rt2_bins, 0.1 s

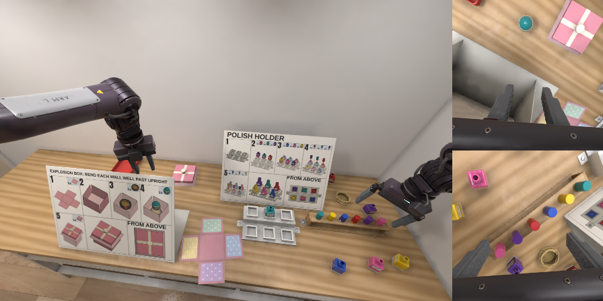R 377 -550 136, 11 21 -97, 70 68 22, 110. L 610 205 214, 0 0 -100, 17 -99 0, 40. Base. Camera 139 -15 697, 73 -10 -68, -14 -99 0

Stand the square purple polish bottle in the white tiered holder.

0 130 127 122 121 128 149 0 128 128 128 128 128 128 162 128 128 128
